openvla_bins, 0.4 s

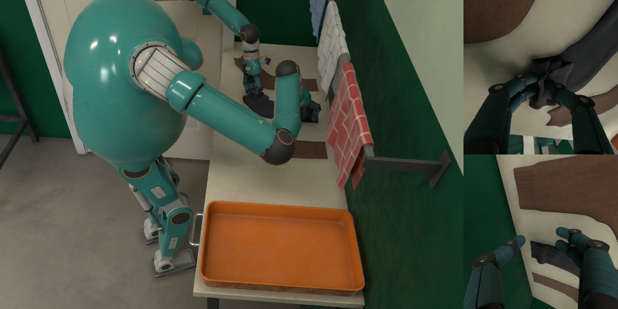R 249 -119 1366, 35 54 76, -94 21 29, 49, tips 0 -34 145, 12 32 147, -12 32 147. L 88 -234 1550, 10 85 52, 47 42 -77, 11, tips 0 15 146, 12 -13 147, -12 -13 147. Base. Camera 1760, 4 -69 -72

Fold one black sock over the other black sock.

128 128 128 128 128 128 98 128 128 128 128 128 128 128 128 128 129 130 127 126 128 128 0 128 129 128 128 133 128 128 133 128 128 128 128
